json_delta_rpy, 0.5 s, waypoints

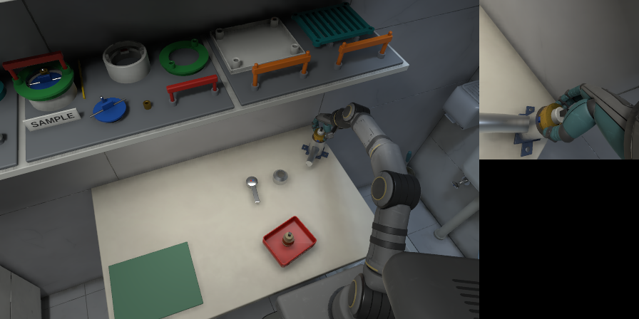R 629 -179 110, -1 0 -100, 99 14 -1, 39, tips 11 12 104, 18 63 105, 3 63 105. Base. Camera -10 374 1053, 54 -21 -81, -34 -94 1

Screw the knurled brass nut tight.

{"arm": {"position": {"x": -1.6, "y": -0.7, "z": -0.9}, "rotation": {"roll": 0.2, "pitch": -0.3, "yaw": -68.6}, "grip": 0.30, "thumb": {"thumb_x": 3.4, "thumb_y": 29.1, "thumb_z": -7.9}, "index": {"index_x": -1.2, "index_y": -21.1, "index_z": -5.9}, "middle": {"middle_x": 0.8, "middle_y": -12.5, "middle_z": -3.2}}, "base": {"forward": 0.2, "left": -0.7, "turn_left": 0.0}}
